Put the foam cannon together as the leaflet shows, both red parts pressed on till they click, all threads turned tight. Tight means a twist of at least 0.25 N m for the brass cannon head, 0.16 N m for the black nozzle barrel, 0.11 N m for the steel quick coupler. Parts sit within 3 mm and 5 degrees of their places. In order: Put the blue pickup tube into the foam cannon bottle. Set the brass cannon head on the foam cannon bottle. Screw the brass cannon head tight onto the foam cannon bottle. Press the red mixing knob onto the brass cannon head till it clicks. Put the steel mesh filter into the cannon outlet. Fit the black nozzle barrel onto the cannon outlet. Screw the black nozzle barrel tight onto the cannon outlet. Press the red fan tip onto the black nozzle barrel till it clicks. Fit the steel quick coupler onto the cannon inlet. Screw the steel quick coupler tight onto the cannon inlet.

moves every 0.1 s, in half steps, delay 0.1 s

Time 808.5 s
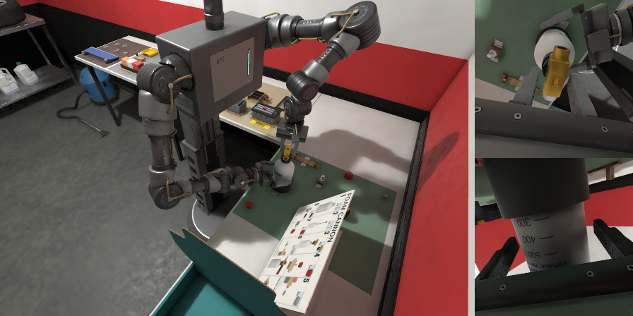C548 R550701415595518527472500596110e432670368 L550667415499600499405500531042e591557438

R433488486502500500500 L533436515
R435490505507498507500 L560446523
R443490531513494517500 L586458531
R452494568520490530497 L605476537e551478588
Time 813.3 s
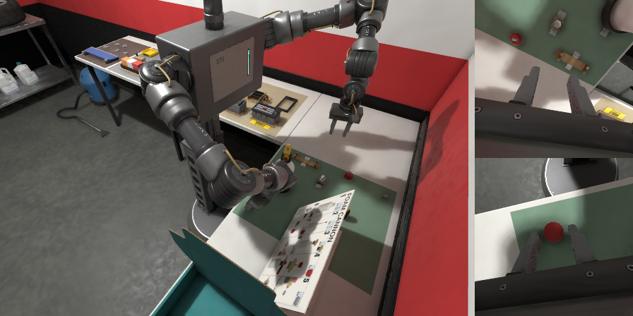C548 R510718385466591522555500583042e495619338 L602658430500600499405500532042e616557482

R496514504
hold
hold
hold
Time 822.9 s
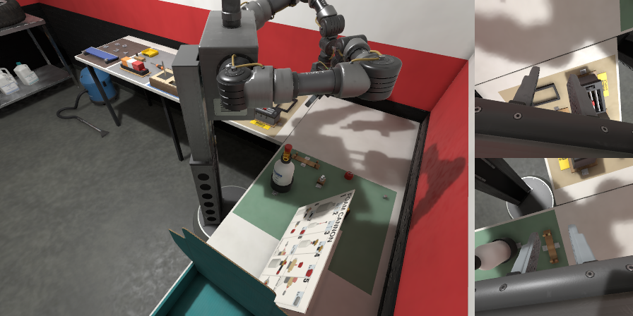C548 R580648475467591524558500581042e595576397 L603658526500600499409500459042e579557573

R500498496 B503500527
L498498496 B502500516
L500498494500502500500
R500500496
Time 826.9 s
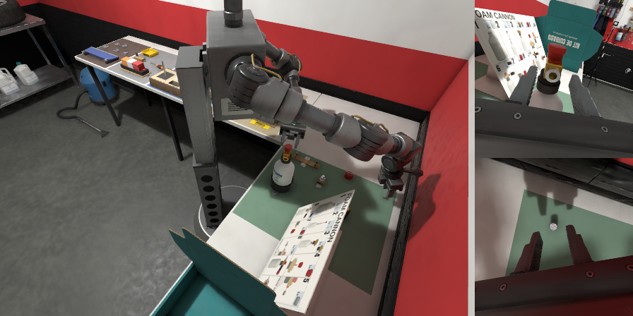C548 R663712394528596498494499400036e593616376 L552668424469500405405500531048e569641549

R504514500
R504524500
R506530500
R508530503
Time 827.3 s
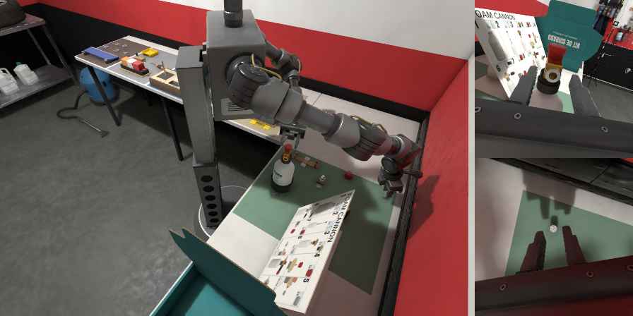C548 R663716394527596499494500400026e593619380 L552668424469500405405500531048e569641549

R506526500
R504516500
R502508500
R502504498
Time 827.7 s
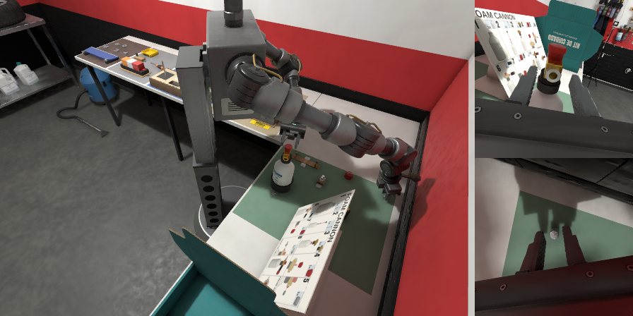C548 R664720394527596499494500400026e593622385 L552668424469500405405500531048e569641549

hold
hold
R500500502500500500474
hold
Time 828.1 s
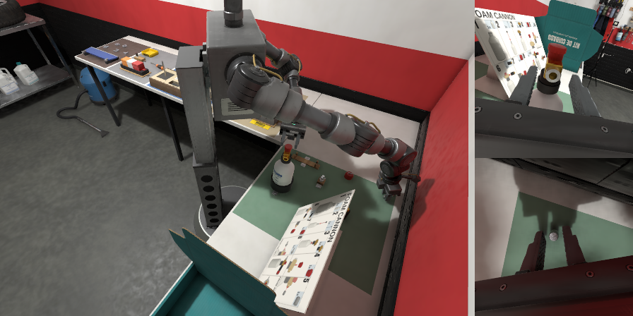C548 R665721394527596499494500400026e593622386 L552668424469500405405500531048e569641549

hold
hold
hold
hold
R496490500 L499500494
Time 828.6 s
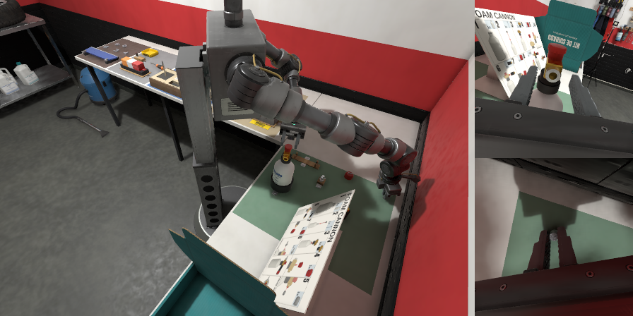C548 R665721394527596499494500400012e593622386 L552668424469500405405500531048e569641549

R488478501 L495500486
R474464504502502496500 L492500473
R457456508503502492500 L489502465500502498490
R435454513505502486500e456496374 L487500461
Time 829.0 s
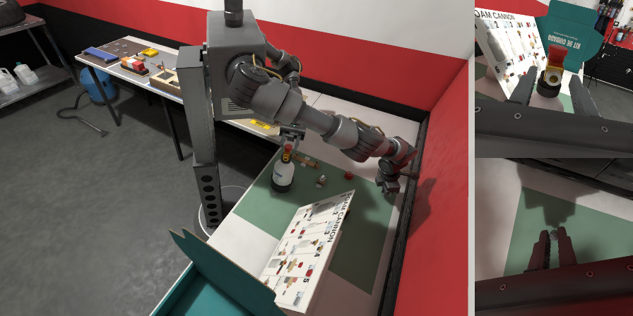C548 R660715395530595499492501400012e591618371 L551668419468500405405500532048e569642545

R418456517509502483500e440510375 L487500463
R406458518514504479500e430510378 L490500471
R396454520520502478500e425502385 L494500479500498500462
R388454517526500478500e415498389 L497500490
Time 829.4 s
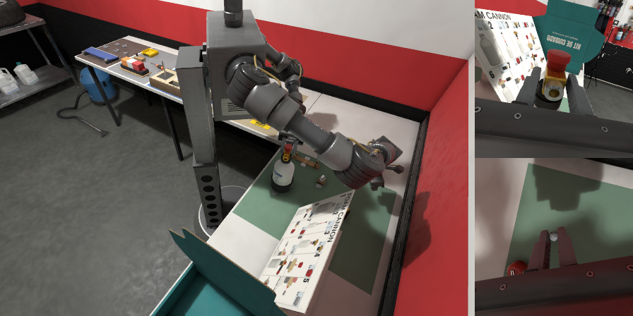C548 R645707398541591504491508401012e582619353 L549668413468500405405501532031e569644540

R387454511530498480500e405494390
R387454507534498481500e396490397
R385452503536496481500 L498500498
R384452500540494483500
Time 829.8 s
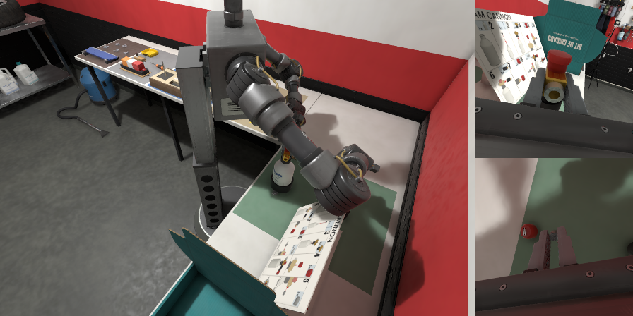C548 R623697400553582521494529404012e564618331 L549668413469501405405500531026e569644539

R386452499542494483500
R386452497543492486500
R386454495545492486500
R386454491547492486500
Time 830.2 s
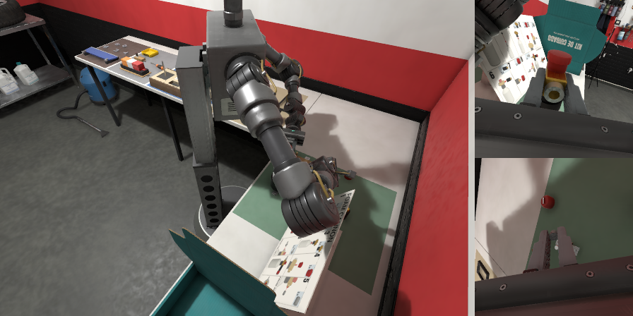C548 R599687400560567545502555416012e540613316 L549668413469501405405501531026e569644539

R387456487547492486500
R385458484549492486500
R383460482553490486500
R381462478555490487500
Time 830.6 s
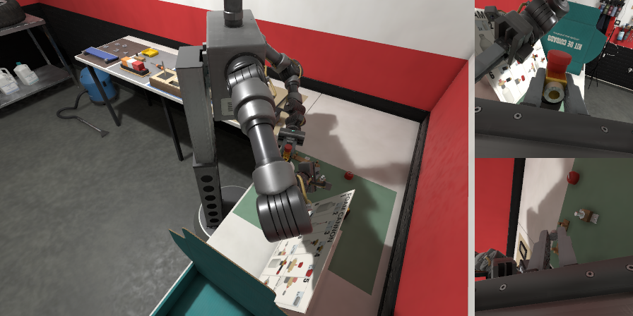C548 R574677397561539569513581443012e521604308 L549668413469501405405501531026e569644539

R380464476555490489500
R383466478555488489500
R391470481553488490500
R412478495545490492500e487556513
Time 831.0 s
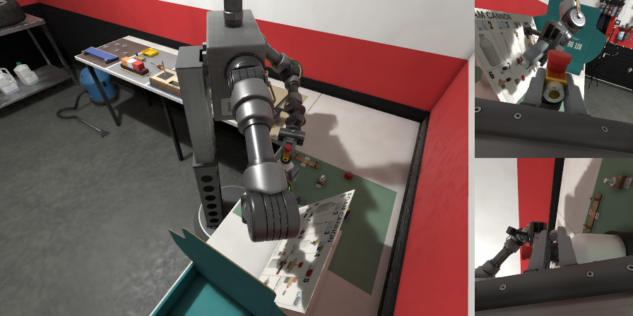C548 R551670393558507581521595477012e515607308 L549668413469501405405500531026e569644539

R441486513533494495500
R472494524518496496500
R492498525
R501500518
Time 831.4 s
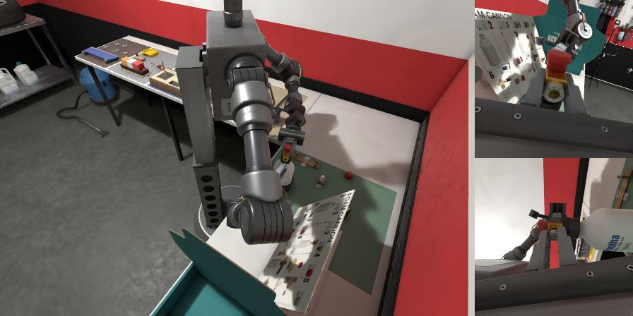C548 R544668396555492583525597493012e514615310 L549668413469501405405500531026e569644539

hold
hold
R500500500
R502500504
R503500508502500500500
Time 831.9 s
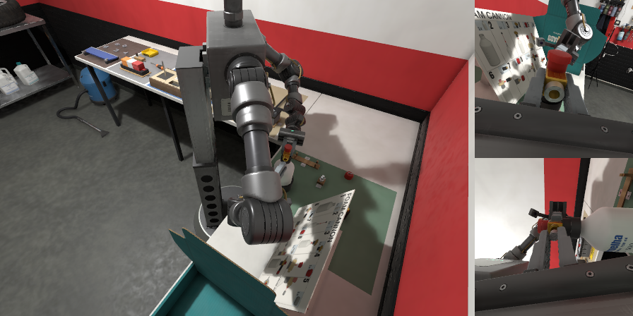C548 R544668397555492583525597492012e515616310 L549668413469501405405500531026e569644539

R505500512
R505500514
R505498514500498498500
R505500514
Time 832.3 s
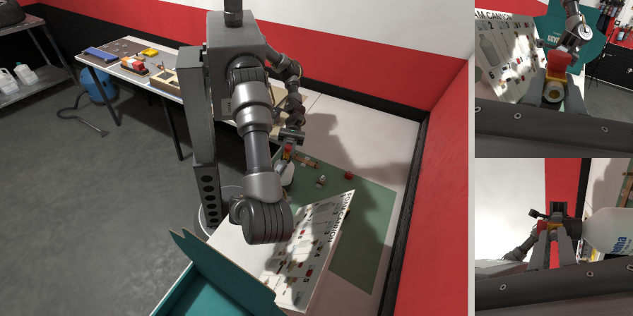C548 R545668400555492583525597493012e515617311 L549668413469500405405500531026e569644539

R505500514
R503500512
R501500508
R502500504
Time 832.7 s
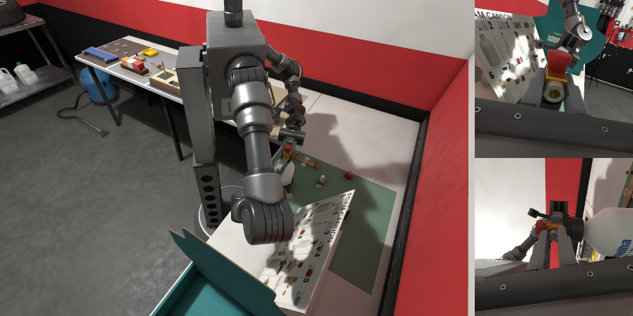C548 R546668403554491583526596494012e516618311 L549668413469500405405500531026e569644539

hold
hold
R500500500
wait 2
R502500504
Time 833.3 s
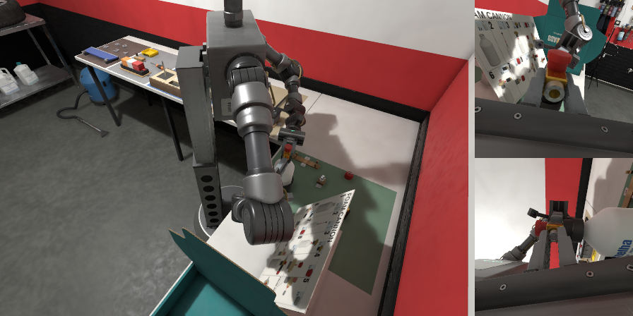C548 R546668403554491583526596494012e516618311 L549668413469501405405500531026e569644539

R501500508
R503500510
R503500508500500500510
R501500508500500500509
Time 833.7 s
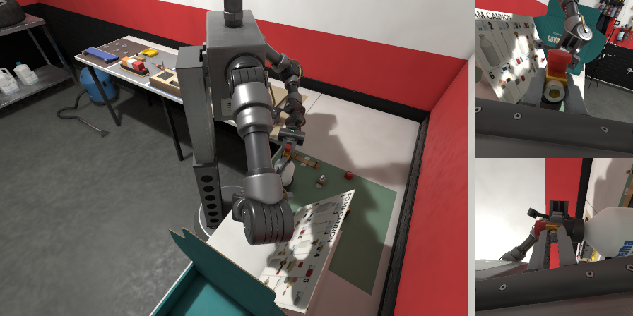C548 R546668404554491583526596494012e516619312 L549668413469500405405501531026e569644539

R501500506
hold
R502498502
R499498492
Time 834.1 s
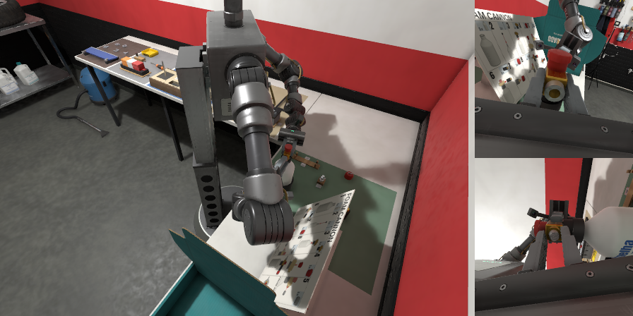C548 R546668404554491583525596494021e516619312 L549668413469500405405501531026e569644539

R495498484500496502500
R494500481496482502500
R495502486492468501500
R499502492490464501500
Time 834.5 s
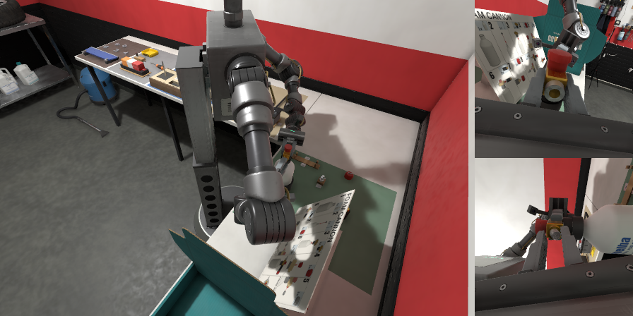C548 R545668402548493588525597494021e516616310 L549668412469501405405501531026e569644539

R498500496490468503486
R498500500494480501500
hold
R498500502500498500500
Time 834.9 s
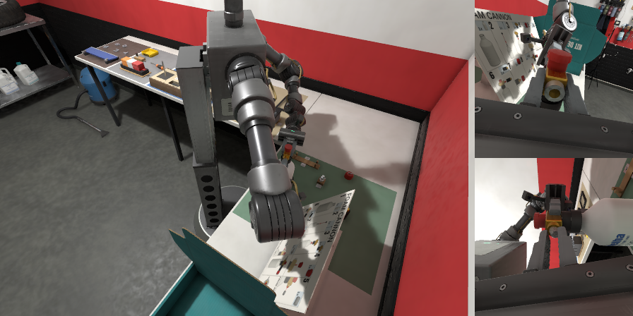C548 R545668401531498595525597494006e519606308 L549668412469500405405501531026e569644539

hold
R502500504
R503500506
R503500510
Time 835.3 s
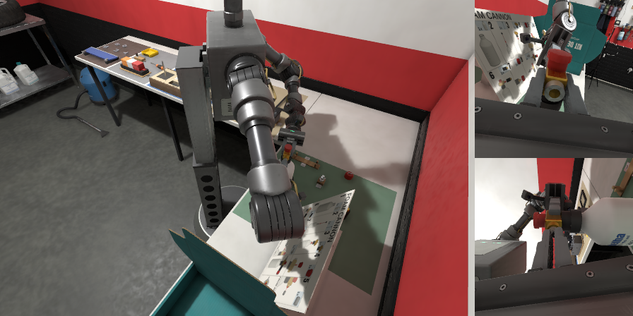C548 R545668401531498595525597494005e519607308 L549668412469500405405501531026e569644539

R503498512
R503500512
R501500510
R501500508
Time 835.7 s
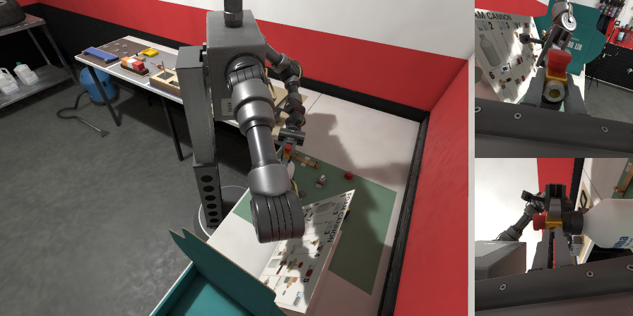C548 R546668403531498595525597494005e520607308 L549668413469500405405501531026e569644539

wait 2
R500500502
R500500500
hold
R500500498
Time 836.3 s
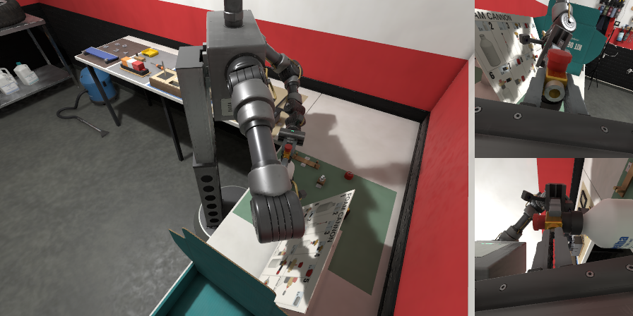C548 R546668403531498595525597494005e520608309 L549668413469500405405501531026e569644539

R499500492
R497498482500500498500
R502492470495496494500
R515486467485490485540
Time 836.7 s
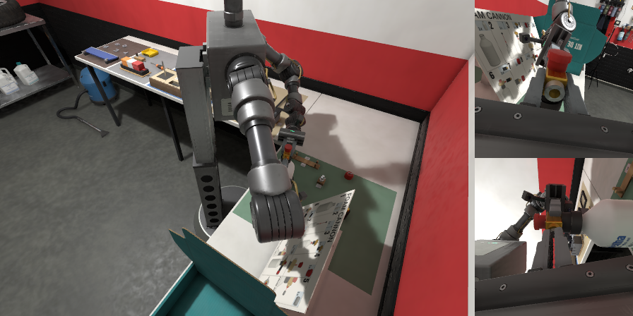C548 R546668401530498595526596494005e519607308 L549668412469500405405501531026e569644539

R538474475472482474540
R559468491465476463540
R572470506459470457532
R575476518458466454500
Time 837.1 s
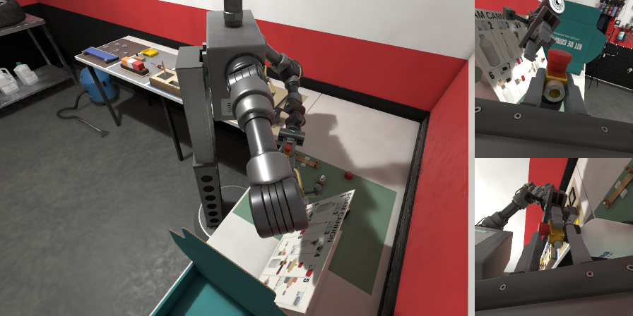C548 R554663397519512598546586480043e519595306 L549668412469500405405501531026e569644539

R570486526458464454500
R566494530458460454500
R561504533460458455500
R559510533462456455500
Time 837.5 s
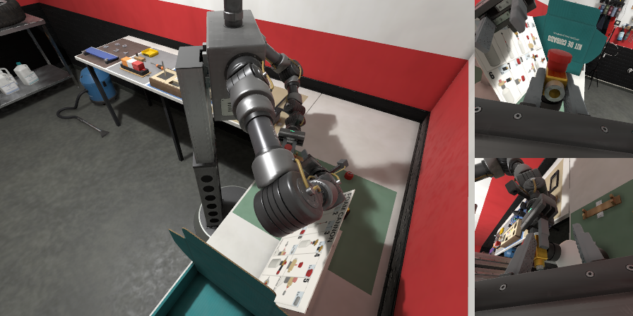C548 R569660402501537593577559475054e523592307 L549668412469500405405501531026e569644539

R557518533464454455500e588536529
R556524529463454457500e599532538
R552528526465452457500
R549532520467450457500
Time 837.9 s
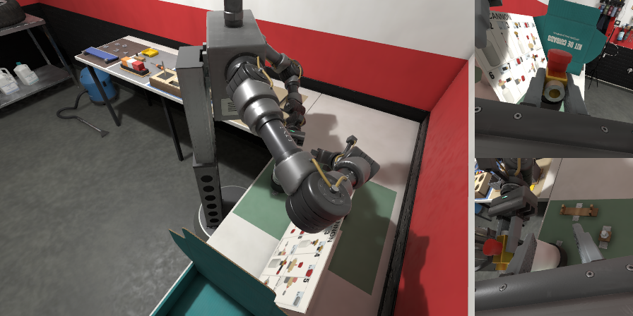C548 R581664408489561579596527492054e540600312 L549668412469500405405501531026e569644539

R547534512467448457500
R546538506467446459500
R542538497469446461500
R543540488471444461500
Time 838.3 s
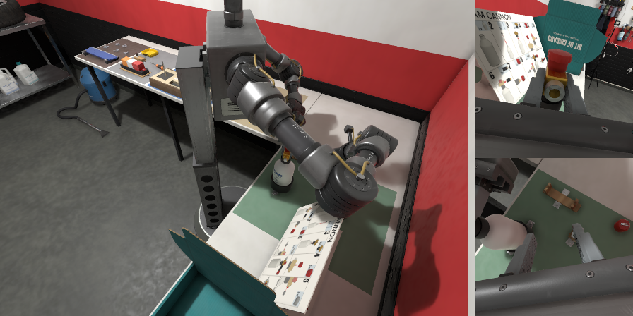C548 R590671410484580558597500526054e559604322 L549668412469500405405501531026e569644539

R540542475473444464500
R539544465473442466500
R536544451473440468500e539486533
R537542439472438470500e532474525
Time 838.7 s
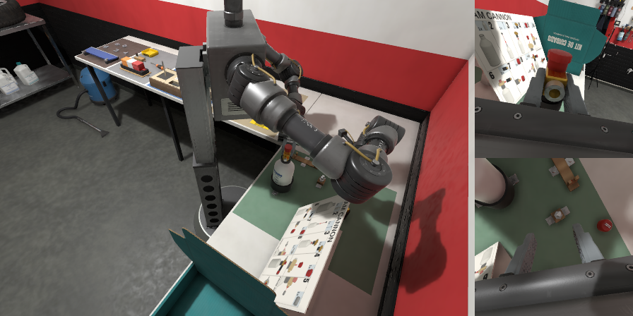C548 R600681403488593533573486567054e572603333 L549668412469500405405501531026e569644539

R536542425472436474500e519476514
R533542412474436476500e508486505
R530542402476438478500e498492496
R527542398477442482500
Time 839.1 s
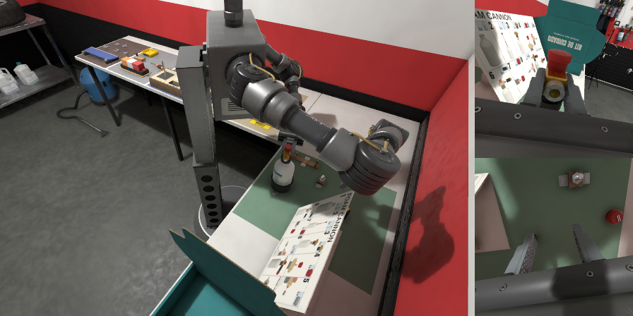C548 R607689386494599512534491594054e574600334 L549668412469500405405501531026e569644539

R521544411481452486500
R516546431485464491500
R509540463490478495500
R503528486
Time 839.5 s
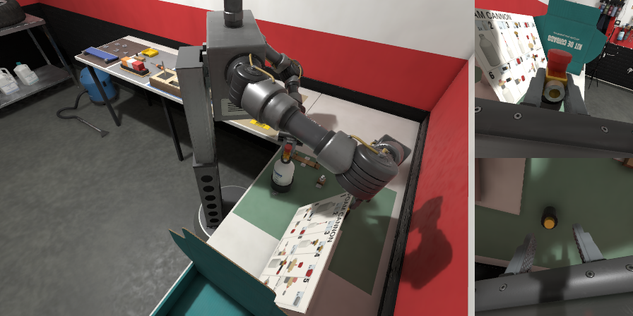C548 R610697372499600501509499600054e573601333 L549668412469501405405501531026e569644539

R500516498
R498506502500500498500
R498500500
hold
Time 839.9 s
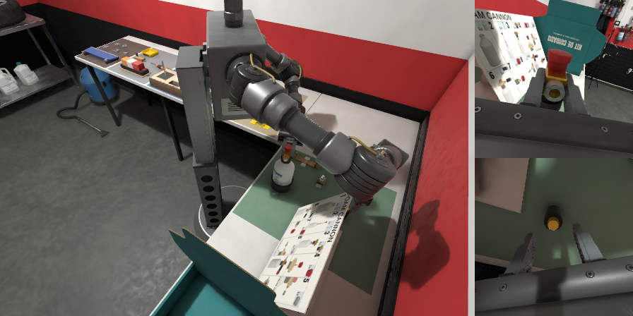C548 R610700371500600500506500600054e572603333 L549668412469500405405501531026e569644539

hold
hold
hold
R500498504
hold
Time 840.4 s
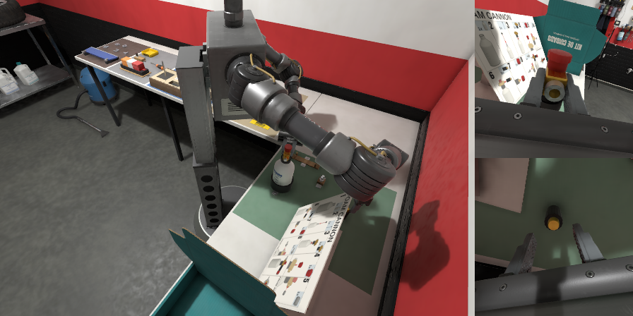C548 R610700371500600500506500600054e572602333 L549668412469500405405501531026e569644539

hold
hold
R500508500500500500490
R498516500
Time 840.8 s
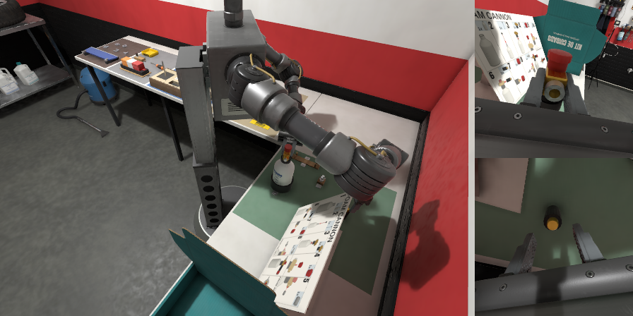C548 R610700371500600500506500600054e573603333 L549668412469500405405501531026e569644539

R498532500
R498544500
R496554500
R496554500
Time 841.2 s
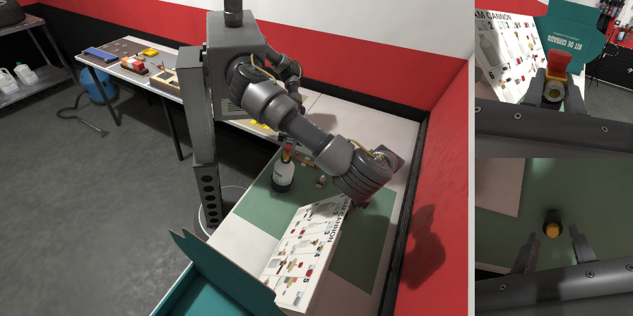C548 R610709371500600500506500600044e573607335 L549668412469500405405501531026e569644539

R498546502
R498536502
R498524500
R500514500
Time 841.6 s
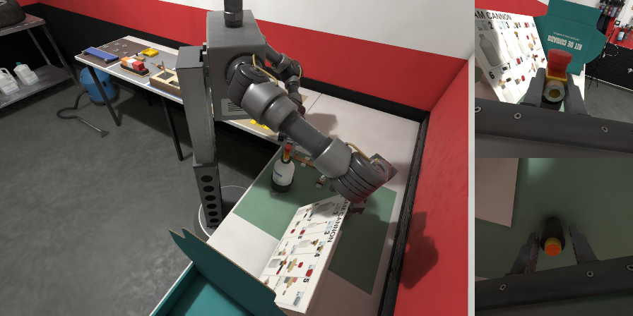C548 R609716371500600500506500600044e573611337 L549668412469500405405501531026e569644539

hold
hold
hold
R500498500500500500460
R500498500500500500460
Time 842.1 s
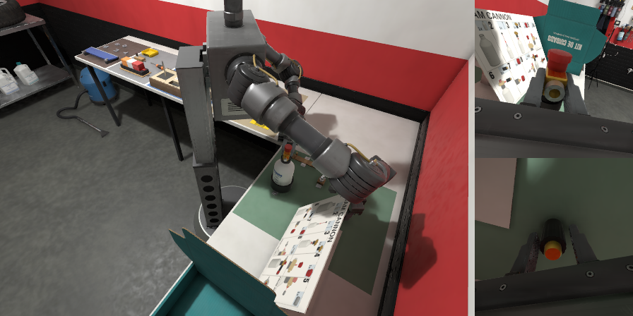C548 R609717371500600500506500600044e573612337 L549668412469500405405501531026e569644539

R500500500500500500460
R498500502500500500469
hold
R500500500
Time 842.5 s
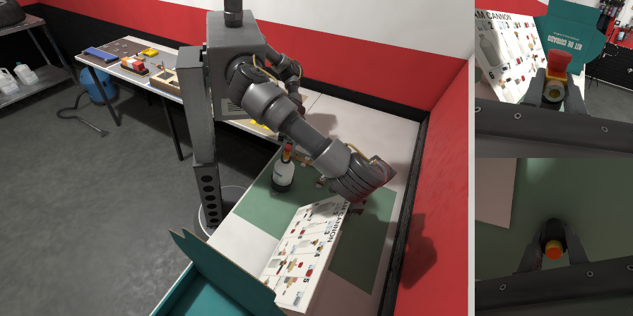C548 R609717372500600500506500600031e573612337 L549668412469500405405501531026e569644539

hold
R500500500
hold
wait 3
R500488502
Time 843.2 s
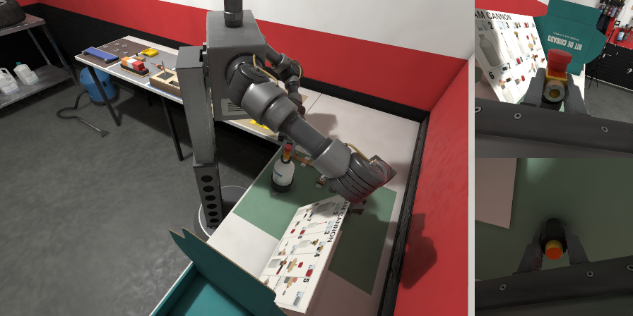C548 R609717371500600500506500600031e573612337 L549668412469500405405501531026e569644539

R498474506502498500500
R496452520504492494500
R491436537511484489500
R483428561518472481500
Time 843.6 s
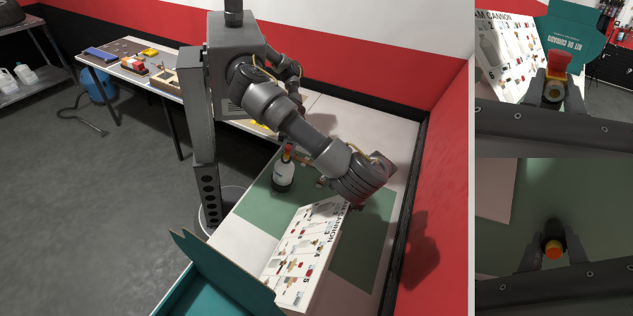C548 R609709375504600503501497600031e571608334 L549668412469500405405500531026e569644539

R475426578524462476500
R467426586527454468500e452474452
R457430581529452462500e436478445
R446436568532450458500
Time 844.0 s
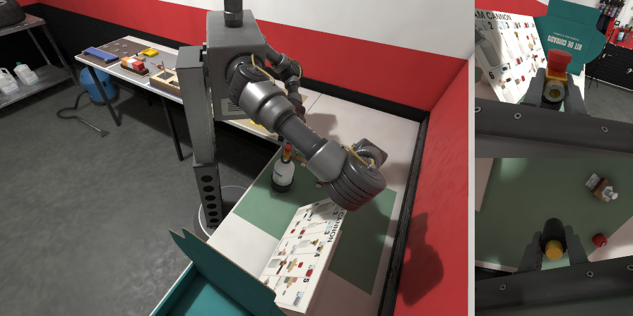C548 R603695391520595523470483594031e562603325 L549668412469500405405500531026e568644539

R438444551532450456500
R427450530532452454500
R419456513532454452500
R408462494534456451500
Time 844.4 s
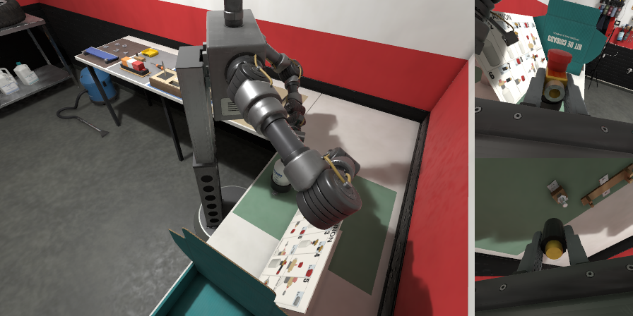C548 R591685398533581548439480577031e547602315 L549668412469500405405500531026e569644539

R403468478536458449500
R399472464538462449500
R393474455538464451500
R390472453540468453500
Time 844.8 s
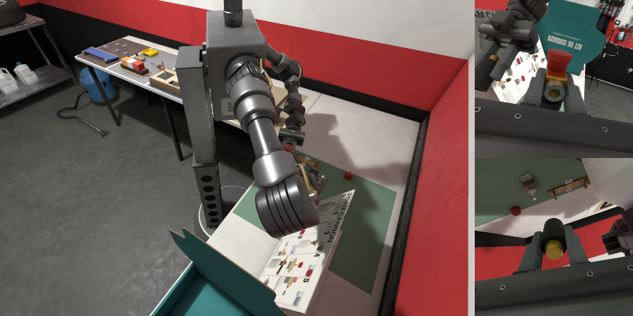C548 R569678393539549578413491549031e520593306 L549668412469500405405501531026e569644539

R385470454544472453500
R391466465544476455500
R399466480543480459500
R424470500535486469500
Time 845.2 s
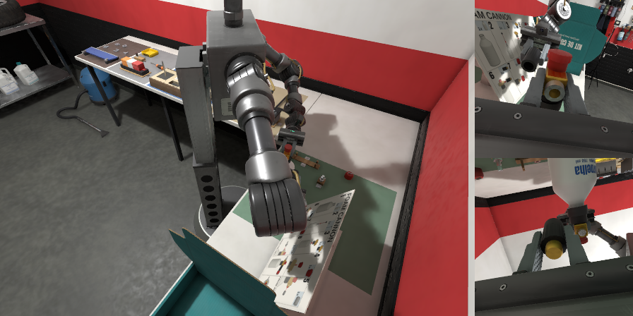C548 R548671386534513593406507534031e518596306 L549668412469500405405501531026e569644539

R452478518524492478500
R482488529513496489500
R496496526
R503500516
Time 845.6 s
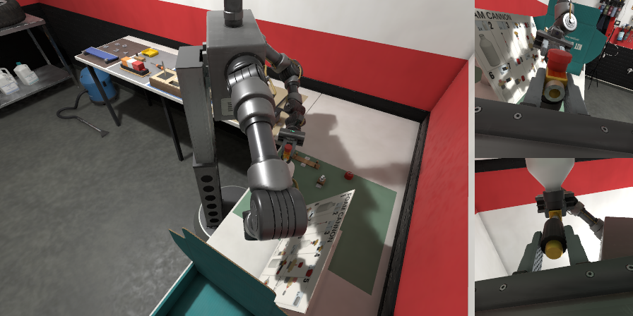C548 R542668390531499595406512531031e519602307 L549668412469500405405501531026e569644539

R502500504500498500500
hold
hold
hold
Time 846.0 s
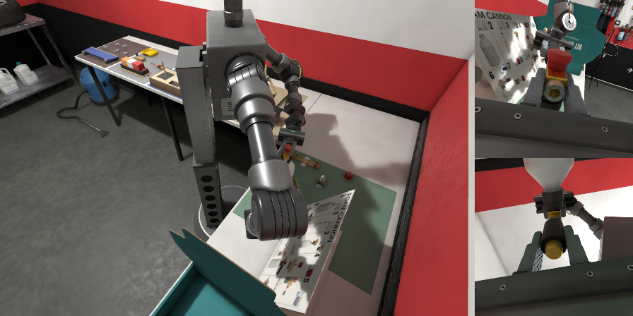C548 R542668391531499595406512531031e520603307 L549668412469500405405501531026e569644539

hold
R500500506
R501498510
R503498518
R504498524500502498500
R506498527e516514505
